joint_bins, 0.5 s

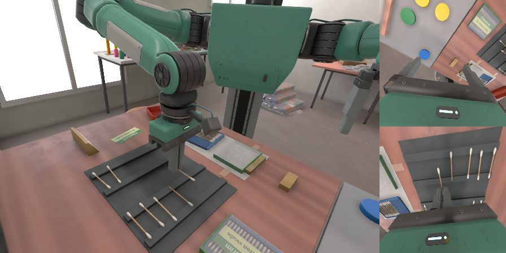R joints 100 24 -109 91 -81 76 -5, 617 -82 52, 1 -2 -100, 94 -34 1, 4. L joints 104 47 -89 97 101 -99 51, 597 258 212, 0 0 -100, 0 -100 0, 110. Torso joints 510. Camera 946 56 351, -83 -28 -49, -35 94 6

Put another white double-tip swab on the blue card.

137 146 123 199 117 124 171 15 127 128 128 128 128 129 128 255 130
